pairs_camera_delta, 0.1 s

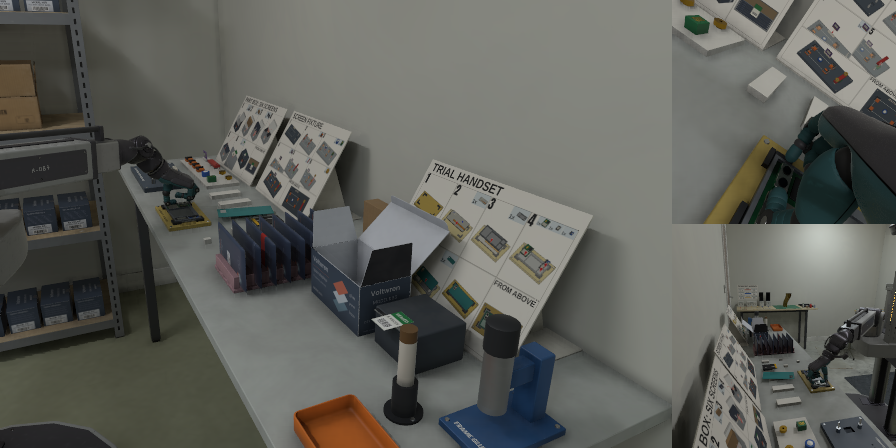R -473 -61 1658, -4 87 49, 87 -21 45, 13, tips 17 24 104, 18 69 105, 6 35 79, -8 30 73, -17 30 64. Base. Camera 1345, 2 -94 -35

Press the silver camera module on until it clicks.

grip=+1 thumb thumb_x=+0 thumb_y=+1 thumb_z=-1 index index_x=+0 index_y=+1 index_z=+0 middle middle_x=+0 middle_y=+1 middle_z=+3 ring ring_x=-1 ring_y=+1 ring_z=+3 little little_x=+0 little_y=+0 little_z=+3
